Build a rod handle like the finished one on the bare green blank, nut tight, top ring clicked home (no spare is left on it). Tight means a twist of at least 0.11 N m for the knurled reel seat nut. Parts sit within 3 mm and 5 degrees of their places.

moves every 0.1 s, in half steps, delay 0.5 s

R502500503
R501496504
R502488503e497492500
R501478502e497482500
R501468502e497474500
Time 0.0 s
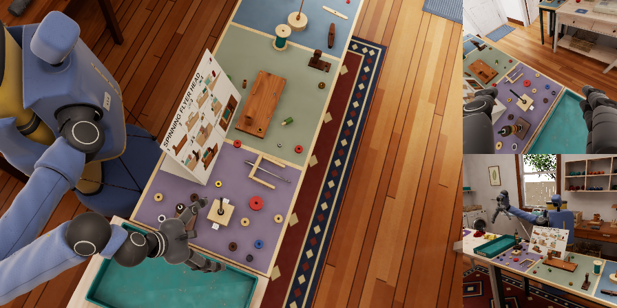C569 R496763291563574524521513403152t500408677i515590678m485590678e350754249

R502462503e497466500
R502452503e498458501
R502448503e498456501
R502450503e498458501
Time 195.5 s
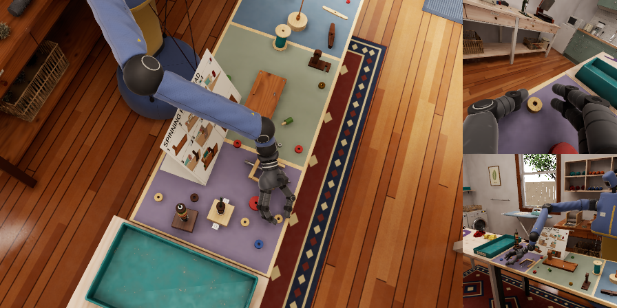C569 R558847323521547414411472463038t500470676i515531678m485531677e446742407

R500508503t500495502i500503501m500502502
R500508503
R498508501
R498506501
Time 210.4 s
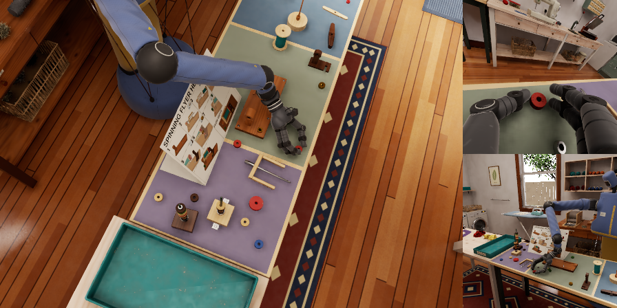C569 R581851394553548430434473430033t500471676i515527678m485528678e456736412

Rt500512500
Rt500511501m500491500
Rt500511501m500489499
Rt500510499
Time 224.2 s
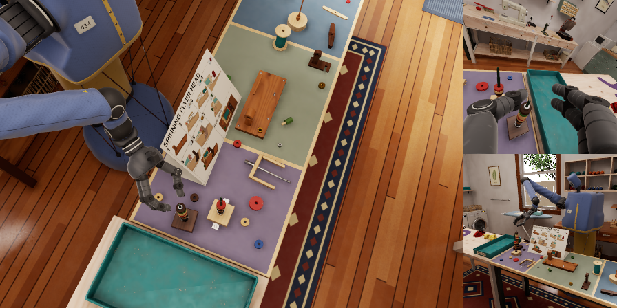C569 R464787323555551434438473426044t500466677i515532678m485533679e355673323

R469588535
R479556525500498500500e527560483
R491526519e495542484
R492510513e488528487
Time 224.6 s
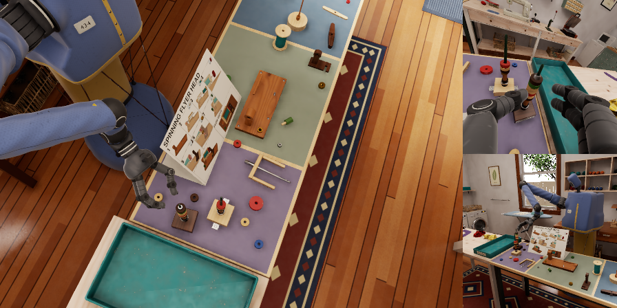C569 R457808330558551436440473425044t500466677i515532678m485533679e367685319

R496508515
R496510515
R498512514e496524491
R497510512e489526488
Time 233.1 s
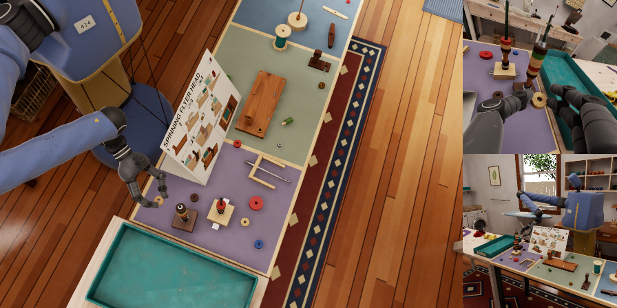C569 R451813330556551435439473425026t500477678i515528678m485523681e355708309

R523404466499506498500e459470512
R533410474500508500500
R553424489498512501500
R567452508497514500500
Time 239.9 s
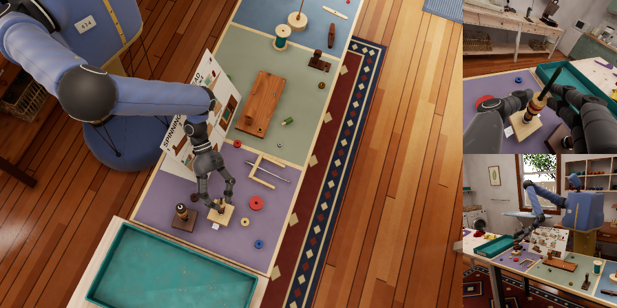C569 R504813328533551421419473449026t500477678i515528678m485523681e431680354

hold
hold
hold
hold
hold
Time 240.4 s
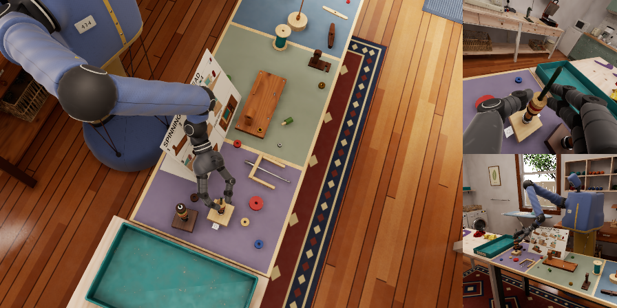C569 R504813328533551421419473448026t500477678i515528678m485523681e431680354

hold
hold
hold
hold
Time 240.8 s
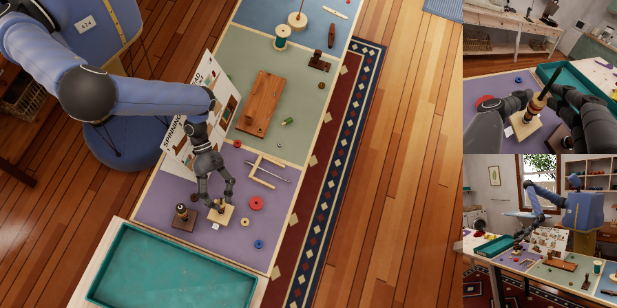C569 R504813328533551421419473448026t500477678i515528678m485523681e431680354

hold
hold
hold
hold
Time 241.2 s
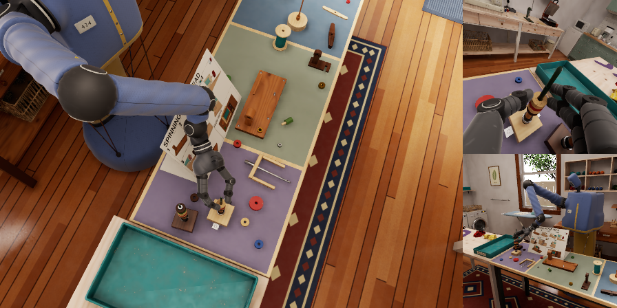C569 R504813328533551421419473448026t500477678i515528678m485523681e431680354

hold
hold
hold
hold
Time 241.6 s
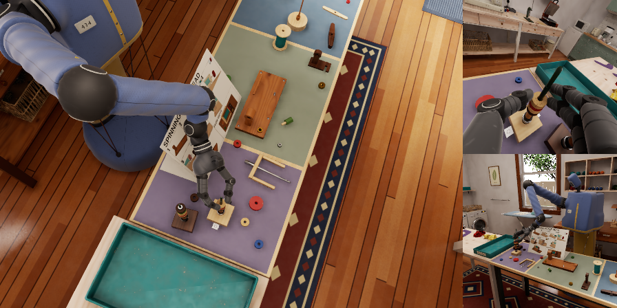C569 R504813328533551421419473449026t500477678i515528678m485523681e431680354

Rt500503499m500494498
Rt500501500m500499500
Rt500498500i500502500m500502500
Rt500497500i500503500m500503500
Rt500496500i500505500m500503500
Rt500491499i500508500m500509499
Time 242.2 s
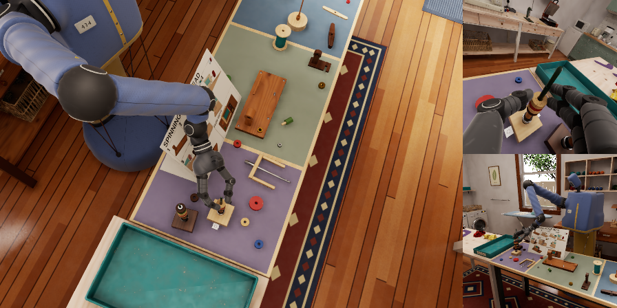C569 R504813328533551421419473449026t500477678i515528678m485523681e431680354

Rt500491499i500508500m500508498
Rt500494499i500504500m500505498
Rt500499499i500499500m500501498
Ri500495500
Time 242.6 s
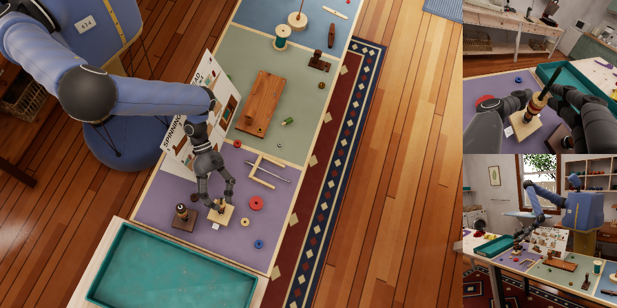C569 R504813328533551421419473448031t500474679i515530678m485526681e431680354

R500496503502498503500
R498496504507492510500
R494494505513484515500e431492446
R492492506516480518500m500499500e407508419
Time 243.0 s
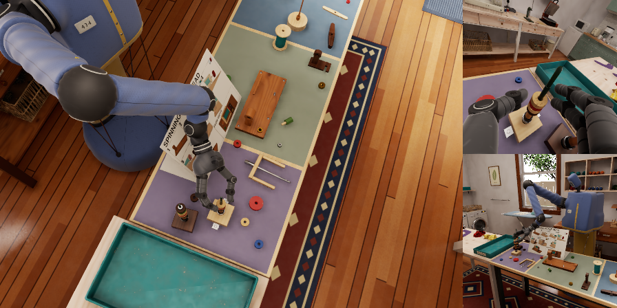C569 R504813328533551421419473449047t500466677i515537678m485533679e431680354

R491492509518478519500e398526411
R489492515520478520500e400534417
R489488523518478522500e412528433
R487486529517478520500
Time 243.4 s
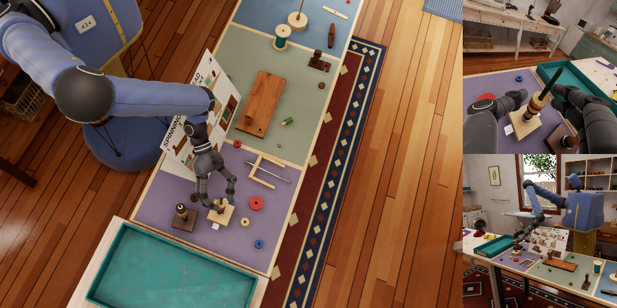C569 R504813328534557425424470443043t500466677i515532678m485532678e424678349

R487488529517478520500e435510461
R489488525520478520500e436528455
R493492517520478520500e442536458
R497494512520478520500e457524472
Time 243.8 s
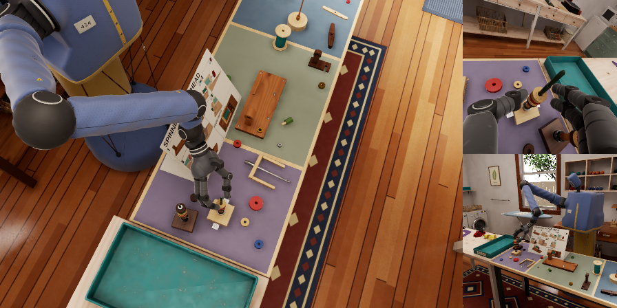C569 R502812331535571439439468428043t500467677i515532678m485532678e405682333

R501494512516480518500
R503492510513482515500
R500494507510488510500
R500496503
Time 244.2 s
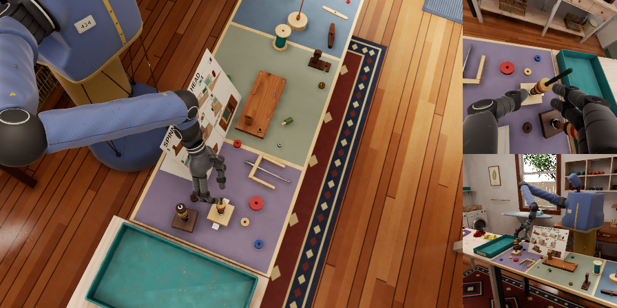C569 R499810337532583455457470415043t500467677i515532678m485532678e393685326

R500498503501500502500
R500498503
hold
Rt500497501i500503501m500503501
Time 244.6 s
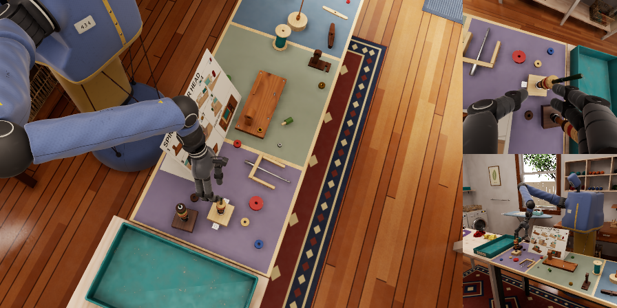C569 R499810339527590467471475408043t500467677i515532678m485532678e389686324

Rt500483504i500516504m500517504
Rt500467505i500535504m500538504
Rt500455501i500549500m500544501
Rt500461496i500537497m500540496
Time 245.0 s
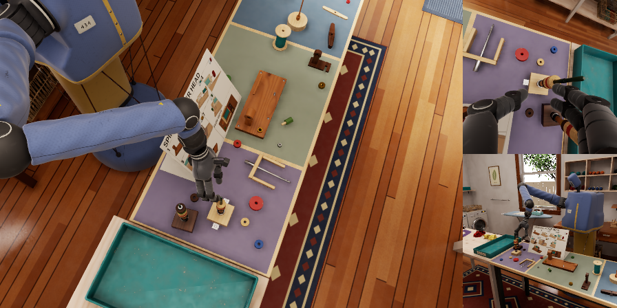C569 R499810338526591468472475407043t500467677i515532678m485532678e389686324

Ri500524495m500525495
Rt500488496i500511497
hold
Rt500497499
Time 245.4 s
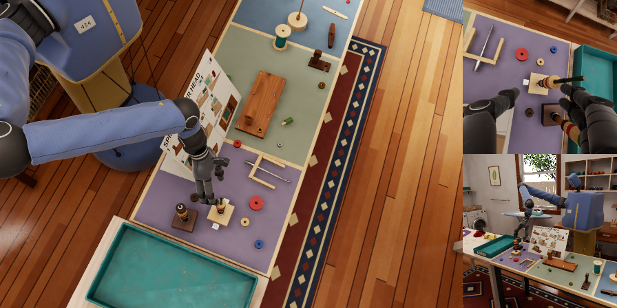C569 R499810338526591468472475407109t500434682i515566683m485566683e389686324

hold
R501490502t500509500i500491500m500492500
R502476499t500512500i500488500m500488500
R503454498501498502500t500511500i500490500m500489500
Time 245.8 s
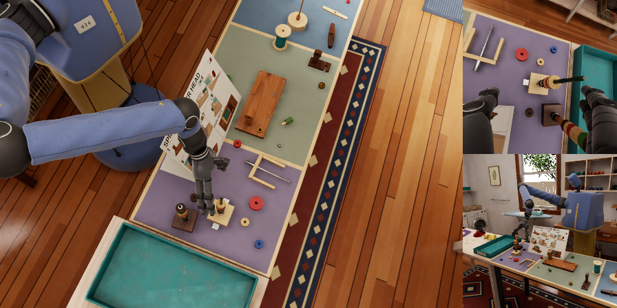C569 R499810338526591468472475407152t500409677i515591678m485590678e389686324

R505434494t500508499i500490499m500490499
R509416489501498502500t500507500i500490500m500489500
R511404487502498503500t500506500i500490500m500489500e481460514
R511396487502498503500t500506500i500489500m500488500e482454520
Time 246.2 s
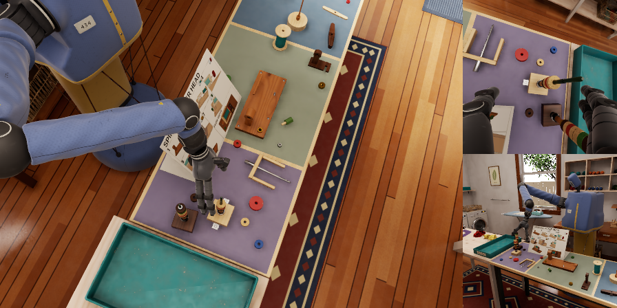C569 R500807338526591468472476407139t500419677i515580679m485580679e388685324

R512394486502498503500t500507500i500490500m500489500
R518402484504494505500t500507500i500490500m500489500
R528418480507490510500t500508500i500489500m500488500
R537440476512484516500t500508500i500489500m500488500
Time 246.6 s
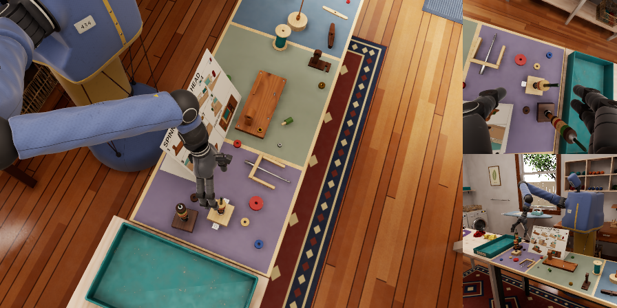C569 R502789335525592470474477406118t500427677i515569679m485567678e384678326

R546464474517480520500t500509500i500489499m500488495e558484532
R547492476516480518500t500509500i500488493m500488489e571482540
R543518481512482516500t500509500i500488488m500487483e575498535
R531550485509486513500t500509500i500488484m500489487e567526514
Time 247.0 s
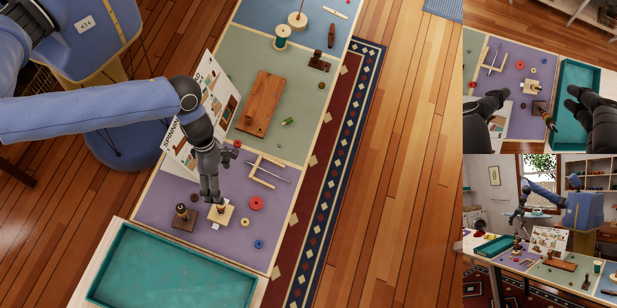C569 R506770331522595476481480404095t500436677i515555679m485553678e382670331

R522580489506492508500t500511492i500490488m500497493
R516596491504496505500t500512487i500497494m500497498
R513602493502496503500t500512483i500497498
R513600493501496502500t500510490i500499499m500499499e531574475
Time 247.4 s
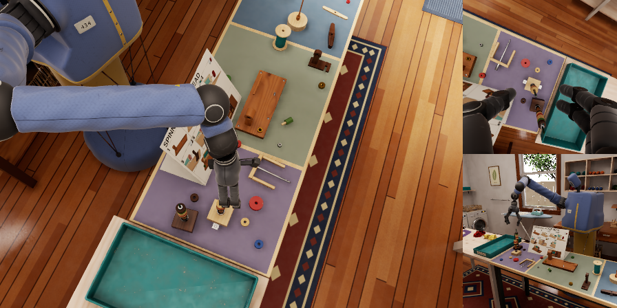C569 R516771325510599490498490401067t500447677i515539669m485535664e396666339

R514598495503496500500t500503502i500496499m500498499
R514600495504496502500t500495506i500499500m500499500
R514600495502496503500t500499498
R514600495502496503500t500503494
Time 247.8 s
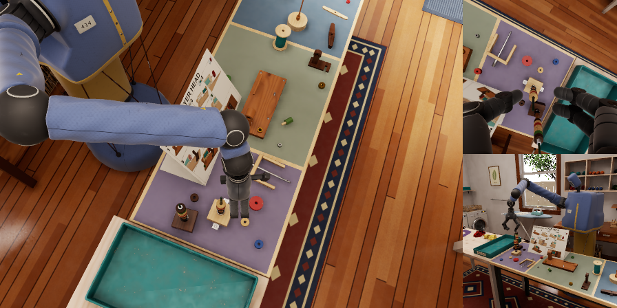C569 R519790323506600493502493400048t500462664i515532660m485532660e406677337

R514600495502496503500t500505494
R514600495502496503500t500500499i500499500m500499500
R514598495502496503500t500503498i500498499m500497499
R514592495501496502500t500502500i500501500m500501500
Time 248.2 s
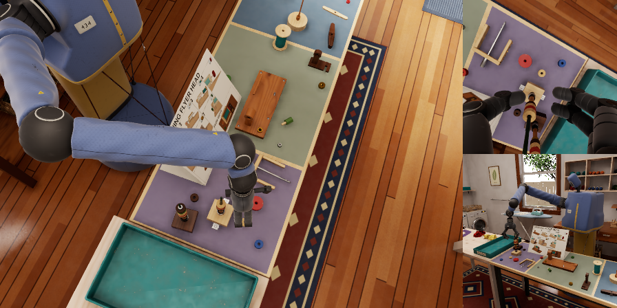C569 R522812321504600496505496400045t500463664i515530660m485530660e414691334

R512580496501496502500i500501500m500501500
R506560498
R503542500
R500522500
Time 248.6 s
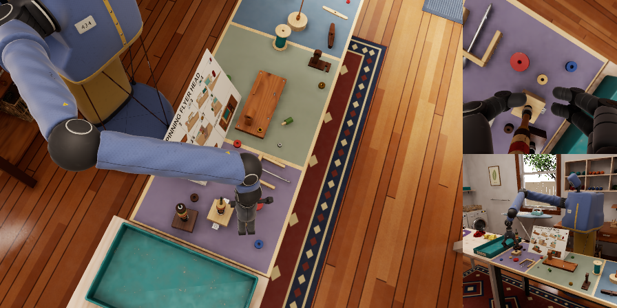C569 R525835320501600499508499400041t500466659i515530660m485530660e423706334

R500506503
hold
hold
hold
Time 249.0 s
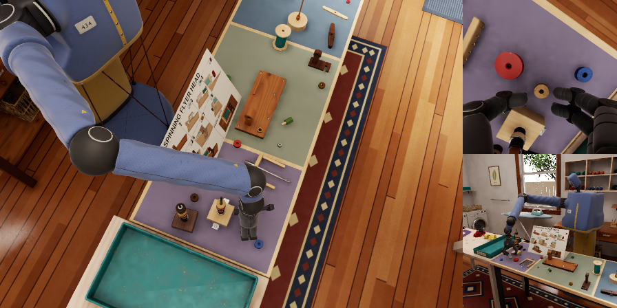C569 R527850319499600500510500400039t500468659i515530660m485530660e428716335

hold
R498498501
R497502502
R497506502
R500508503
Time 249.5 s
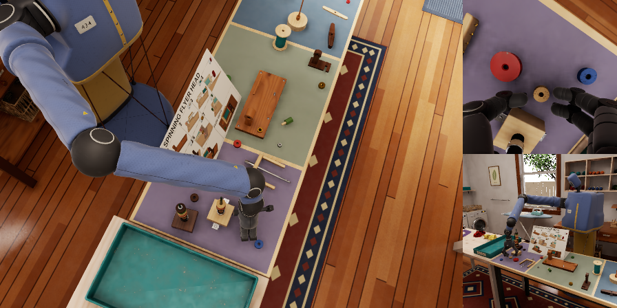C569 R527851319500600500510500400039t500468659i515530660m485530660e428716335

R500508503
R500508503
R500506503
R500506503
R498508504
R498508504
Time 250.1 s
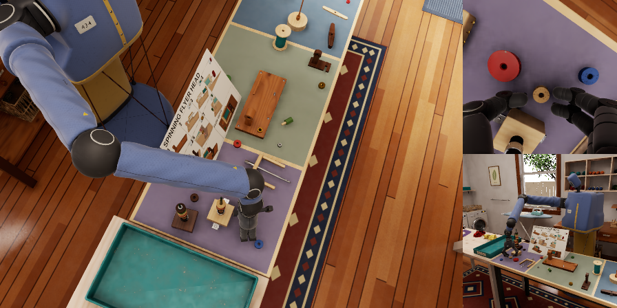C569 R527853319500600500510500400039t500468659i515530660m485530660e428718334

R500508503
R500506503
R500506503
R500496503
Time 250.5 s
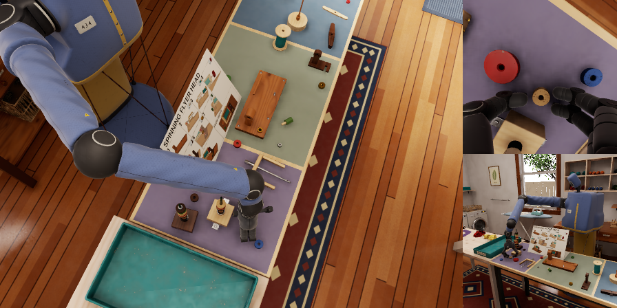C569 R527855319500600500510500400039t500468659i515530660m485530660e428719334

Ri500500501
Rt500499500
hold
hold
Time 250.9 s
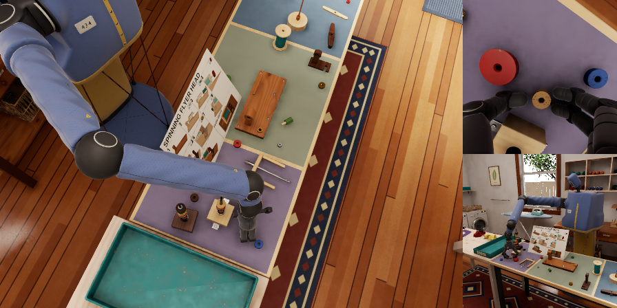C569 R527857319500600500510500400039t500468658i515530660m485530660e429720334

hold
Rt500506500i500495500m500495500
Rt500513500i500488500m500489500
Ri500488500m500489500
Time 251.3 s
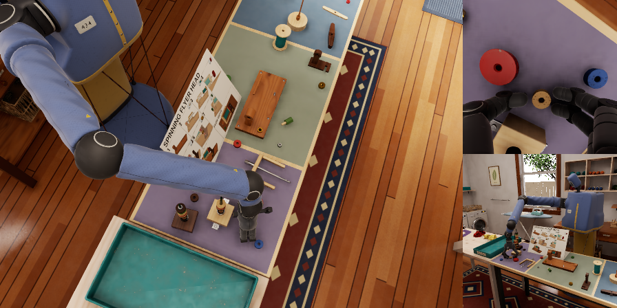C569 R527857319500600500510500400040t500468659i515530660m485530660e429720334

Rt500509500i500495500m500494500
R498498501t500495499i500500499m500500499
Rt500497498i500498498m500499498
Rt500499498i500497498m500498498
Ri500498499m500499500
Rt500503499i500498500m500497500
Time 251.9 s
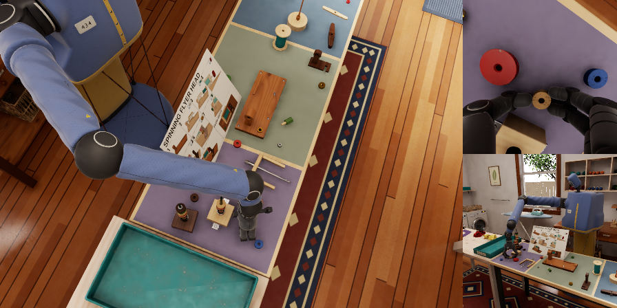C569 R527856319500600500510500400022t500477659i515522661m485522660e428720334

Ri500498500
hold
R500494503t500503499i500497499
R500482503m500497499
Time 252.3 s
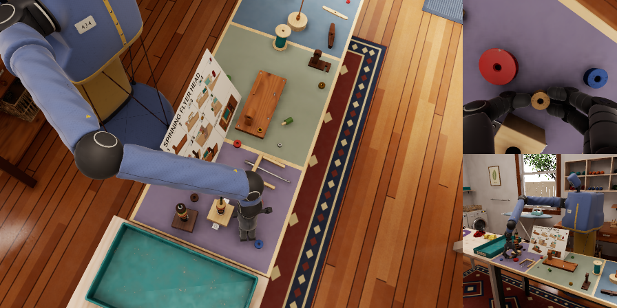C569 R527857319500600500510500400024t500475658i515521659m485522659e428720334

R498464504
R495446504500504500500
R492434503500510500500
R490424503500518500500
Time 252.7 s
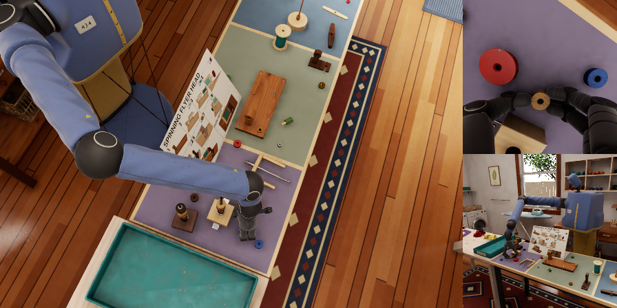C569 R527857319500600500510500400023t500475658i515520660m485521660e428720334

R484418505501528502500
R481410504501534502500
R478404504500534500500
R478400504500534500500
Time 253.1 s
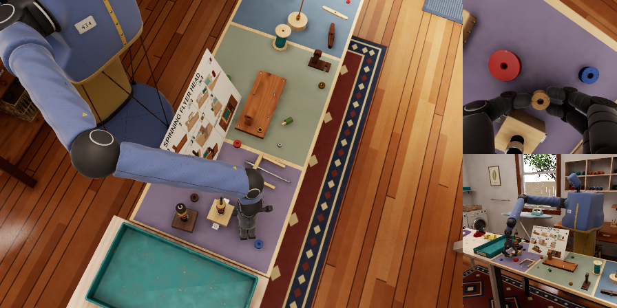C569 R526846319500600500506500400022t500476658i515520660m485521660e425714334

R475402503501534502500
R475404503501534502500
R472406503501534502500
R471404501501534502500e474456504
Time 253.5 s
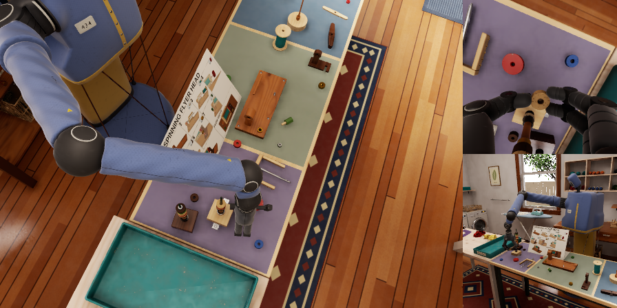C569 R523830319500600500486500401022t500475658i515520660m485521660e418704331

R471406501501534502500e477438516
R471422508501534502500e481450514
R473442514501534502500e481472504
R477462519501534502500e482478503
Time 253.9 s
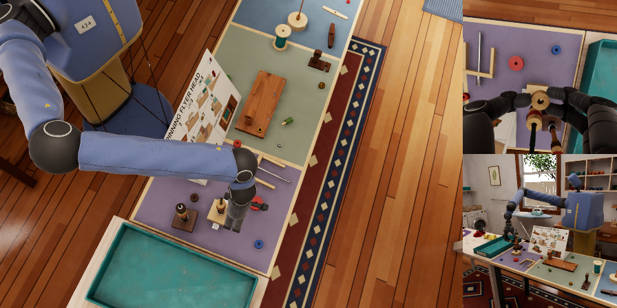C569 R517810319501600500461500408022t500476658i515520660m485521660e409694330

R479476522500534500500e486476505
R478486528500534500500e487488499
R477492529501534502500
R479498530501534502500
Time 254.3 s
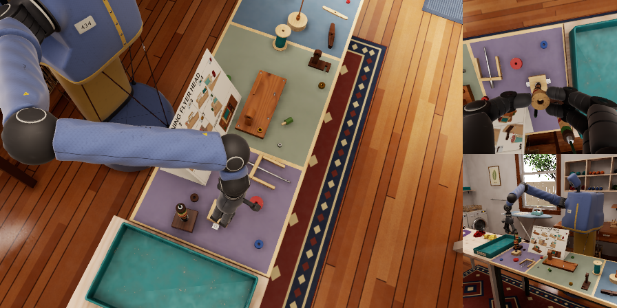C569 R511792320501600500439501421022t500476658i515520660m485521660e402683331

R482504530500532500500e489500495
R484504526500526500500e492490503
R488500521500518500500e498492504
R494500512500510500500e503500500
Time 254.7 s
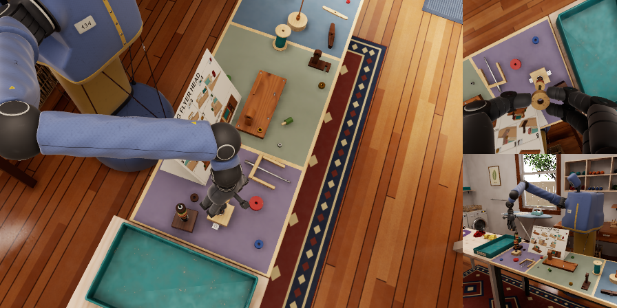C569 R505787325500600500418501442022t500476658i515520660m485521660e397679331

hold
hold
hold
hold
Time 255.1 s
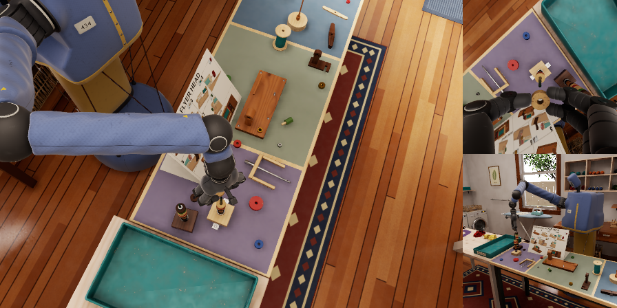C569 R502788329500600500409501459022t500476658i515520660m485521660e394677331

hold
hold
hold
R499496506t500503500i500498500m500496498
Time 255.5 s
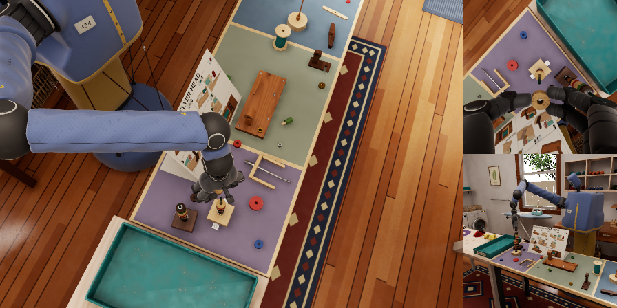C569 R502789330500600500408500461022t500476658i515520660m485521660e394677331

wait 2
R501500502t500502500m500497499
R505508494
R509516489
R511524485
R511526485
